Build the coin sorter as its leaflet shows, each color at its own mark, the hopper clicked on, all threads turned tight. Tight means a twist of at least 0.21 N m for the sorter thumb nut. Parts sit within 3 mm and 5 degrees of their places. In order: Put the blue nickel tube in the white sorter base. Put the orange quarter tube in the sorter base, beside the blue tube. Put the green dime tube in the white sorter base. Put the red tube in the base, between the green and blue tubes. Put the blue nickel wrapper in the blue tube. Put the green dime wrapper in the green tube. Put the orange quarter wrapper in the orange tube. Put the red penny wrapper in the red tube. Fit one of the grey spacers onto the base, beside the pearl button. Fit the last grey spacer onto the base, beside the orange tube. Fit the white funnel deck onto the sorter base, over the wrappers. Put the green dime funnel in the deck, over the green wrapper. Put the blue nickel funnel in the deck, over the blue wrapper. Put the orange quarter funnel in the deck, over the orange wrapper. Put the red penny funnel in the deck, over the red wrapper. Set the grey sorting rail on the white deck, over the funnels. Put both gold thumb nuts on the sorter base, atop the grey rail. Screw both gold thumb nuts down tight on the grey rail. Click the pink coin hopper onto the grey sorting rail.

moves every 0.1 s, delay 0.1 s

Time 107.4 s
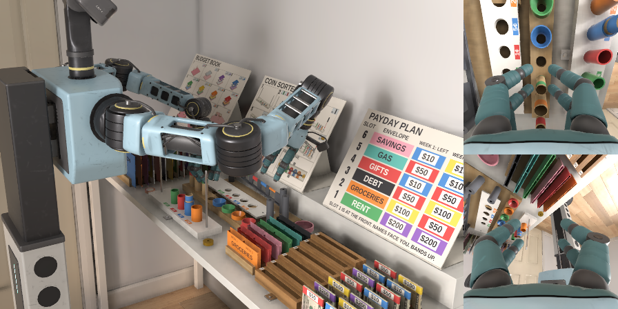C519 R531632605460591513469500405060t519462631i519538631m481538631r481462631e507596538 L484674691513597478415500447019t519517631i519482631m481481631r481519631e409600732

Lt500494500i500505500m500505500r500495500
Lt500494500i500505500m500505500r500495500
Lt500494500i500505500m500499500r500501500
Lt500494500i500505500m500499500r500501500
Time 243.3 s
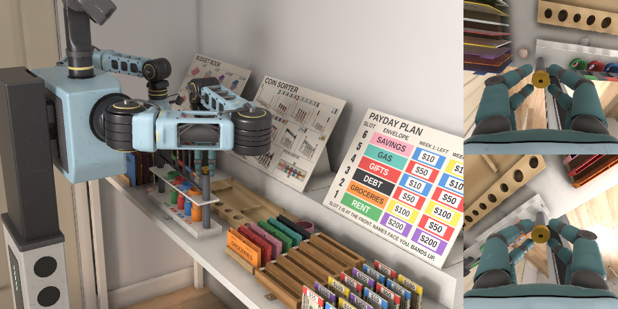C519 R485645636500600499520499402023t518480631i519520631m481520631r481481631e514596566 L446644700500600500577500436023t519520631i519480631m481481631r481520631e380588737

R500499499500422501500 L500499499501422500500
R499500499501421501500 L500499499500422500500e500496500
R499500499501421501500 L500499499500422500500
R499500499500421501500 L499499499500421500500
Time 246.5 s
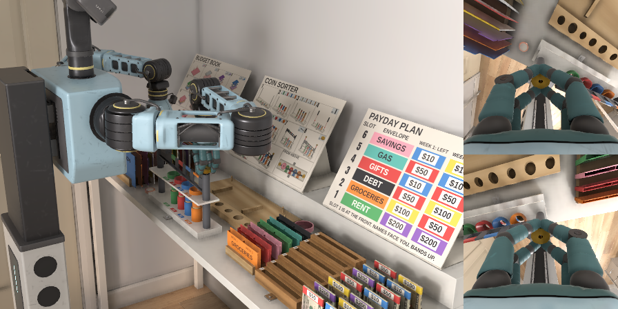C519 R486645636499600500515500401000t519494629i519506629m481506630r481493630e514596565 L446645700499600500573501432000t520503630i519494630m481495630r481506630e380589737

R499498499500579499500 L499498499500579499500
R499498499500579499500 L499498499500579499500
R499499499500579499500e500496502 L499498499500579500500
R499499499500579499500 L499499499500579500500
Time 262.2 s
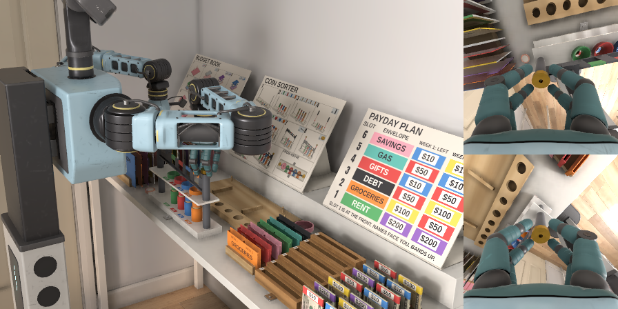C519 R485645636500600499489499401023t519480631i519520631m481520631r481480631e514595566 L446645700500600500554500416023t519520631i519480631m481480631r481520631e380589737

R500500499500421501500 L500500499501421500500
R500499498500421501500 L500499498501422500500
R500499499500421501500 L500499498501422500500
R499499499500422501500 L499499499500421500500e501496499
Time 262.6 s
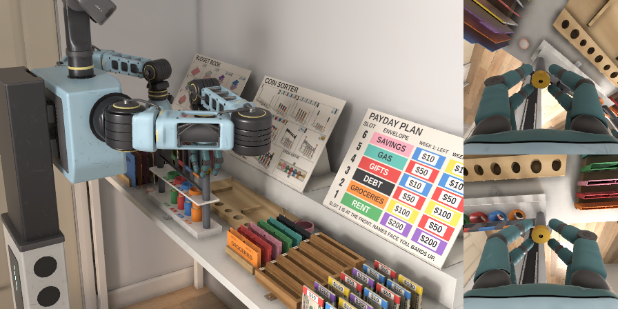C519 R485645636500600499566499425023t519480631i519520631m481520631r481480631e514596566 L446645700500600500598500482023t519520631i519480631m481480631r481520631e380588737

R499500499501422501500 L499500499500421500500
R499500499501422501500e500500499 L499499499500421500500
R500500499501421501500 L499499499501421500500
R500499499500421501500 L499499499501422500500
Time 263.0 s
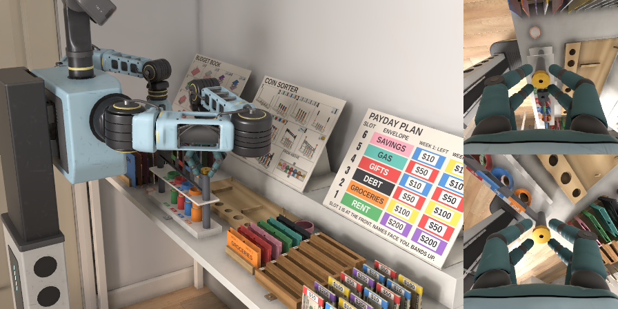C519 R485645636499600499600501498023t519480631i519520631m481520631r481480631e514596566 L446645700500600500579500561023t519520631i519480631m481480631r481520631e380587737

R500499499500421500500 L499500499501422500500
R499499499500421500500 L499500499500422500500
R499500499500421501500t500505500i500495500m500495500r500505500 L500500499500421500500t500495500i500505500m500505500r500496500
R499500499500421501500 L500499499500421500500e501497500
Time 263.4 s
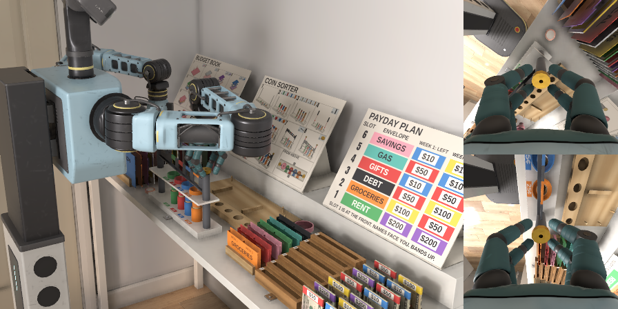C519 R485645636500600499569501572021t519482631i519519631m481519631r481481631e514597566 L446645700500600500509500600021t519518631i519481631m481481631r481519631e380588737

R499500499500425501500t500505500m500495500r500505500 L500499499500425500500t500495500i500505500m500505500r500496500
R500500499500445501500t500505500i500495500m500495500r500505500 L499499499500444500500t500495500i500505500m500505500r500496500
R499500499500467500500t500505500i500495500m500495500r500505500 Lt500495500i500505500m500505500r500496500
Rt500505500m500495500r500505500 L499500499500485500500t500495500i500505500m500505500r500496500
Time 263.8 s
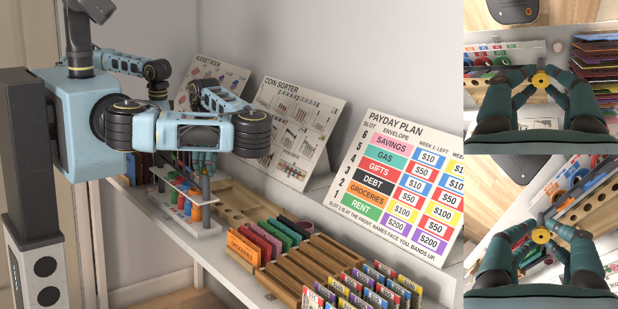C519 R486645636500600499511501599008t519488631i519513631m481513631r481487631e514597566 L446645700499600500446500584008t519512631i519488631m481487631r481514631e380587737

R499499499500499500500t500506500i500495500m500495500r500505500 L499500499500499500500t500495500i500505500m500505500r500496500
R499499499500522500500t500504500i500495500m500500499r500501500e500495501 L500500499500521500500t500500499i500505500m500501500r500496500
R500500499500545500500t500502499i500497499m500496498r500504498 L500500499500545500500t500498499i500501500m500503499r500499500
R500500499500564499500t500505497i500493496m500489495r500509496 L500500500500564500500t500495498i500506497m500508497r500494498
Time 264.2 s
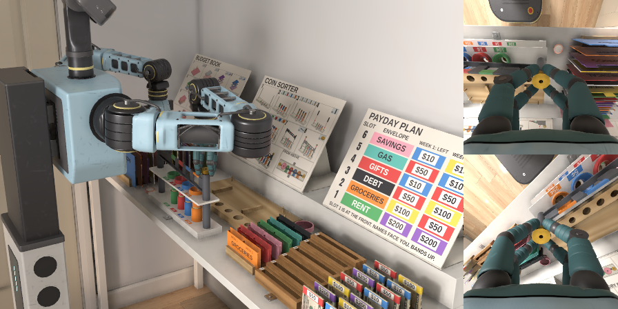C519 R485645636500600499524501597001t519492632i519509631m481513632r481490631e514596566 L446645700499600500457500590003t519510631i519491632m481489632r481512631e380587737

R500500499500573499500t500508496i500489494m500484494r500513494 L499499500500574500500t500491496i500511494m500512494r500488494e500500500
R499499499500577499500t500508496i500488494m500484493r500513494 L499499499500577500500t500490496i500515492m500514493r500484493
R499499499500578499500t500508496m500487494r500512494 L499499499500578500500i500513494m500513494r500488494
R499499499500579499500 L499498499500579500500
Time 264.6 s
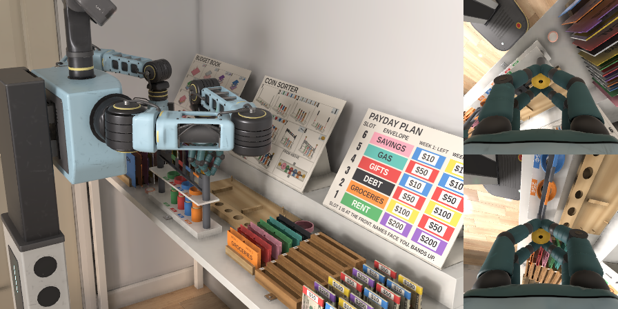C519 R486646636500600499585501552000t519494630i519507629m481507630r481493630e514596566 L446645700499600500534500594000t520505630i519493630m481494630r481507629e380588737

R499499499500579499500 L499498499500579500500e501499500
R499498499500579499500r500511495 L499498499500579500500t499493497i500513494
R499498499500579499500 L499498499500579500500
R499498499500579499500 L499498499500579500500
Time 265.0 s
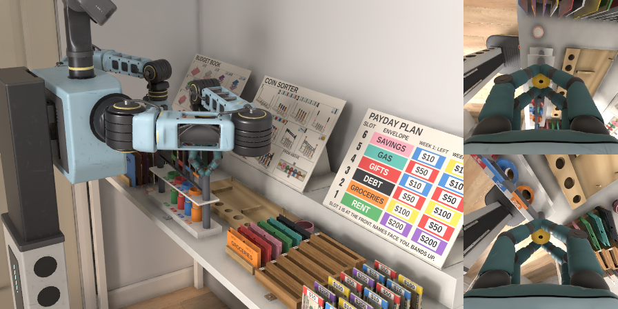C519 R486646636499600499596500472000t520496629i519506629m481506630r481494630e514596566 L446645700499600500592501538000t520505630i519493630m481496629r481506629e380588737

R499498499500579498500 L500499499499579499500
R499499499500579498500 L500499499499579500500e499501501
R499499499500579498500 L500498499499578500500
R499499499501579499500e500496499 L500498499500578500500
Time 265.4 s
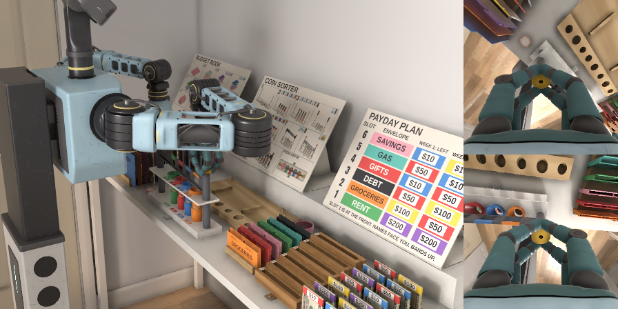C519 R486646636500600499544499410000t520497629i519506629m481506630r481494630e514597566 L446645700499600500591501458000t520503629i519494630m481496629r481506629e380589737

R499498499501578499500 L500498499500579499500
R499498499500578499500 L499498499500579499500
R499498499500579499500 L499498499499579500500e499498500
R499498499500579499500 L500498499500579500500
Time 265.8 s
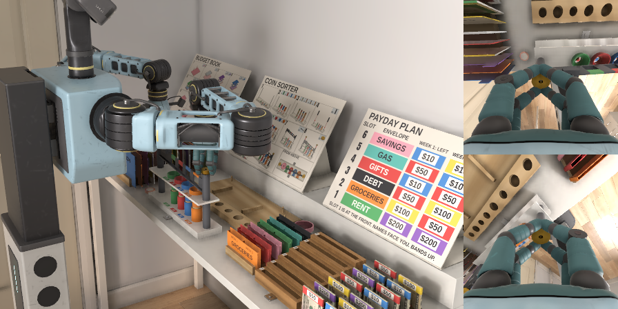C519 R486646636500600499464499407000t520497629i519506629m481506630r481494630e514596566 L446645700500600500530500405000t520503629i519494630m481496629r481506629e380589737

R499498499500579499500 L500498499500579500500
R499499499500579499500 L500498499500579500500
R499499499500579499500e500498502 L499498499500579500500
R499499499500579499500 L499498498500579500500
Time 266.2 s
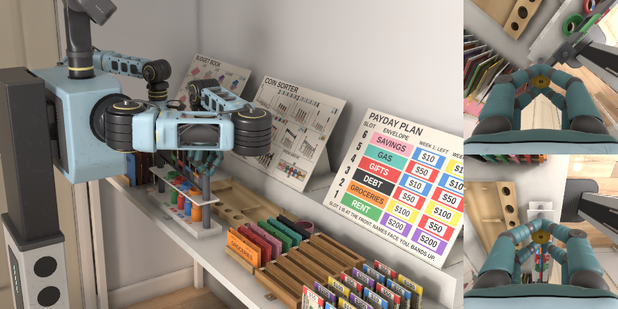C519 R486646636500600499407500464000t520497629i519506629m481506629r481494630e514596566 L446645700500600500450500413000t520503629i519494630m481496629r481506629e380589737

R499498499500579499500t499505498m500489495 L499498498500579500500r500490496
R499498499500579499500t499500499i500496497m500495497r500505497 L499498498500579500500t499500499i500506497m500504497r500496498
R499498499500575500500t499491501i500506500m500505500r500494500e500497501 L499498498500575501500t499509501i500495500m500493500r500505501e503499500
R499499499500555500500t499485502i500513502m500513501r500487501 L499498498500555501500t499515502i500488501m500486502r500512502
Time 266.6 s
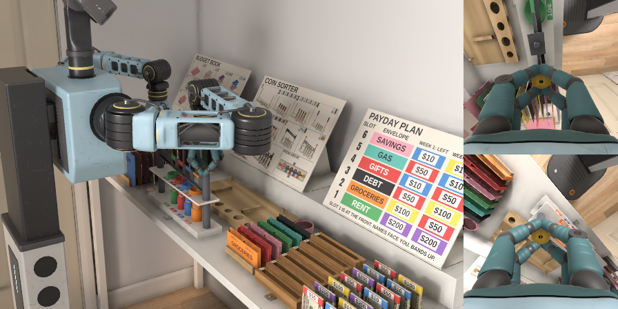C519 R486646636501600499410501544000t519494629i519506629m481507630r481493630e514595566 L446645700500600500402500478000t520506629i519493630m481494629r481507629e380590737

R499499499500533500500t499486502i500514502m500513501r500487501 L499498499500533501500t499515502i500487501m500485502r500513502
Rt499490501i500513502m500511501r500488501 Lt499512501i500489501m500486502r500511502
Rt500497500i500506501m500505501r500494501 L500500499t500504500i500495500r500505500
Ri500501500m500501500r500499500 Lt500499500i500499500m500498500r500501500
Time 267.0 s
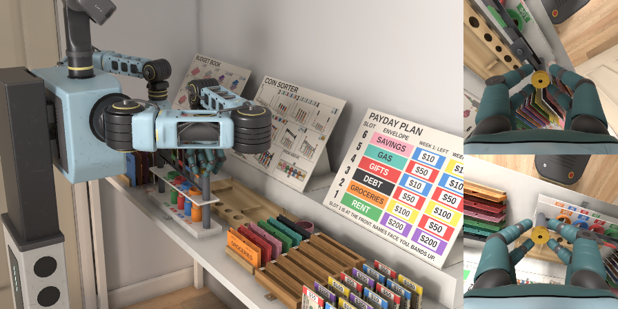C519 R485646636500600499426501567025t518479631i519521631m481520631r481479631e514595566 L446645700499600500400499506026t519521631i519480631m481479631r481520631e380589737

Ri500499500r500501500 Lt500498500m500501500
R499499499500496500500m500499500 L499499499500497500500
R499499499500477500500 L499499499500479499500m500502500
R499499499500455500500 L499499499500458499500
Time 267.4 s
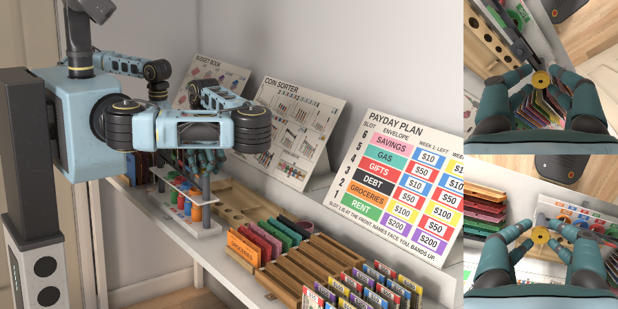C519 R485645636500600499423501564024t519480631i519520631m481519631r481480631e514595566 L446645700499600500400499502023t519520631i519480631m481480631r481520631e380589737

R500499499500436501500 L499500499500440500500
R500500499500427501500 L499500499500431500500e500498500
R500500499500423501500 L499500499500428500500
R499500499500422501500 L500499499500427500500
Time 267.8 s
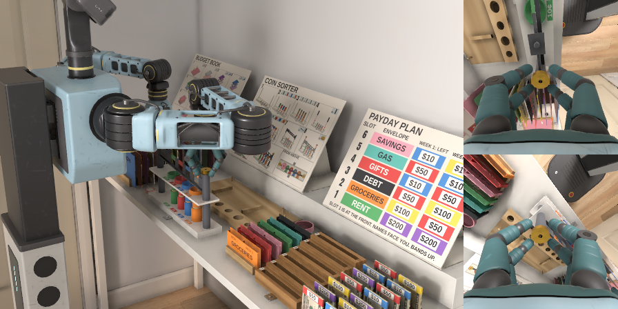C519 R486645636500600499400500499024t519480631i519520631m481519631r481480631e514595566 L446645700500600500420500441023t519520631i519480631m481481631r481519631e380589737

R499500498500421500500 L500499499500427500500
R499499499500421500500 L500499499501427500500
R499499499500421500500e500498499 L499499499501427500500e501498500
R500499499500422501500 L499499499501427500500
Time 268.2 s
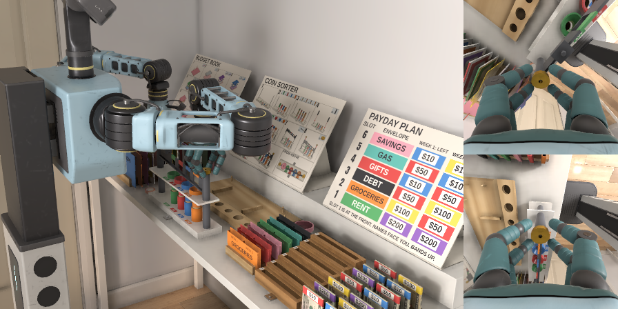C519 R485645636500600499433500426024t519480631i519520631m481519631r481480631e514596566 L446645700500600500484500401023t519520631i519480631m481481631r481519631e380589737

R500500499500422501500 L499499499500427500500
R499500499500422501500 L499500499500426500500
R499500499500421501500 L499500499500426500500e499496500
R499499499500421501500 L499500499501426500500
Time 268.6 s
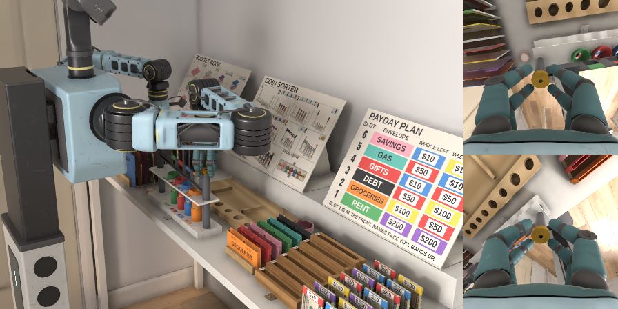C519 R485646636500600499509499400024t519480631i519520631m481519631r481480631e514596566 L446645700500600500557500418023t519520631i519480631m481481631r481519631e380589737

R499499499500421501500 L499499499501427500500
R500499499501421501500 L499499499501427500500
R500500499501421501500e500500498 L500499499500427500500
R500500499501421501500 L500500499500427500500
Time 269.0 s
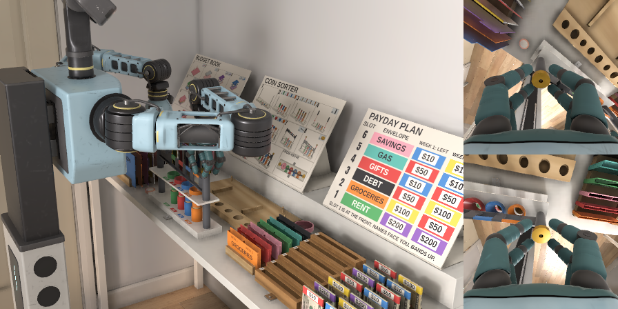C519 R485645636500600499580500440024t519480631i519520631m481519631r481480631e514597566 L446645700500600500598500481023t519520631i519480631m481481631r481519631e380588737

R499500499500422501500 L500500499500427500500
R499499499500422501500 L499500499500427500500
R499499499500422501500 L499499499501427500500e501497500
R499499499500421501500 L499499499501426500500
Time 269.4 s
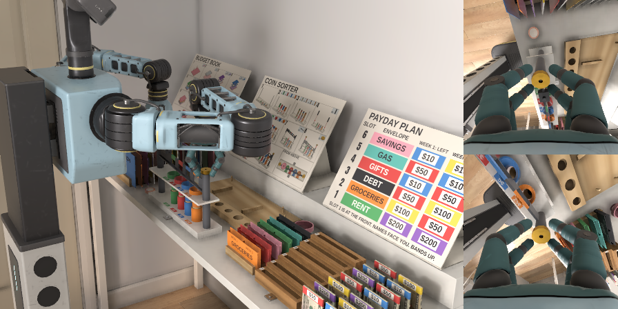C519 R485645636500600499598501518024t519480631i519520631m481519631r481480631e514597566 L446645700500600500583500555023t519520631i519480631m481481631r481519631e380588737

R499500499500421501500e500499501 L499499499500426500500
R500500499500421501500t500504500i500495500m500496500r500504500 L500499499500426500500t500495500i500505500m500506500r500495500
R500500499500421501500 L500499499500427500500
R500500499500425501500t500504500i500495500m500496500r500504500 L499500499500431500500t500495500i500505500m500506500r500495500
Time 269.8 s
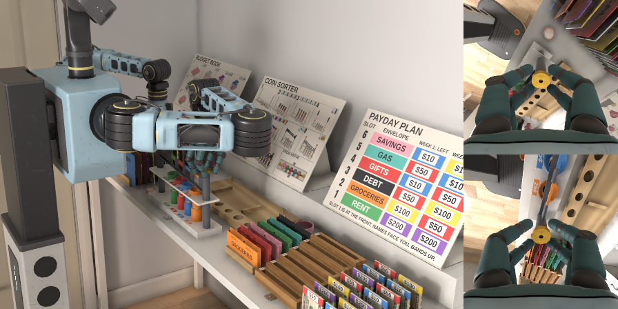C519 R485645636500600499553501585018t519483631i519517631m481517631r481483631e514597566 L446645700500600500521500598016t519516631i519483631m481484631r481516631e380587737

R499500499500444500500t500504500i500495500m500496500r500504500 L499500499500448500500t500495500i500505500m500506500r500495500
Rt500504500i500495500m500496500r500504500 Lt500495500i500505500m500506500r500495500
R499499499t500504500i500495500m500496500r500504500 Lt500495500i500505500m500506500r500495500
R499499499500499500500t500504500i500495500m500496500r500504500 L499499499500499500500t500495500i500505500m500506500r500495500
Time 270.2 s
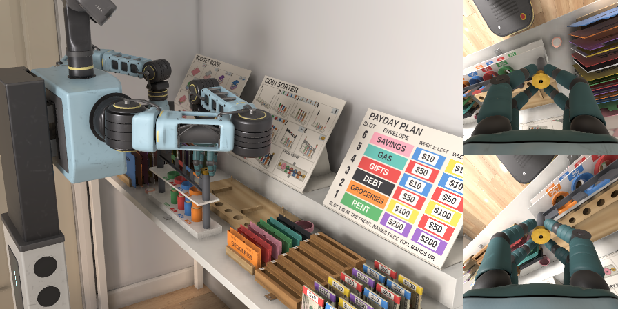C519 R485646636500600499508501600008t519488631i519511631m481513631r481487631e514597566 L446645700500600500477500597005t519510631i519489631m481490632r481511631e380588737

R499499499500521500500t500504500i500498500m500495500r500504500 L499499499500520500500t500495500i500505500m500506499r500495500
R499500499500544500500t500504500i500501500m500501500r500502500 L499499499500542500500t500495500i500505500r500494500e500498500
R499500499500563499500t500501500i500496499m500497499r500502499 L499500499500559500500t500498499i500502499r500497499
R500500499500573499500t500504498i500490496m500490496r500507497e500498500 L499500499500568500500t500494497i500509496m500510496r500491496
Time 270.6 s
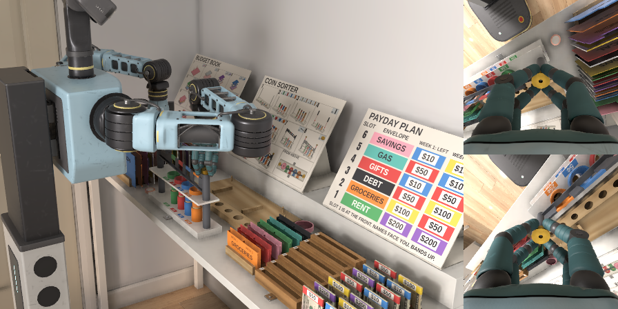C519 R485645636500600499540501592004t519491631i519510631m481513632r481489631e514597566 L446645700500600500508500600000t519507632i519491632m481493632r481509632e380588737

R500500499501576499500t500507496i500486493m500485493r500512494 L499500499500571500500t500490495i500514493m500515493r500486493
R499499499501577499500t500509496i500486493m500485493r500513494 L499499499500573500500t499489495i500517492m500518491r500483492
R499499499501577499500 L499499499500573500500
R499498499500578499500i500489495 L499499499500569500500
